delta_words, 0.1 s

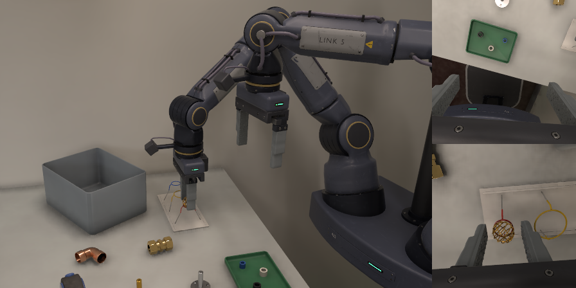R -51 545 987, 0 100 0, -33 0 94, 44. L 92 337 817, 0 100 0, -47 0 88, 110. Camera 610, 1 37 93, 100 -3 0

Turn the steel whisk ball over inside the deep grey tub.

R up 7 L tipaway 0
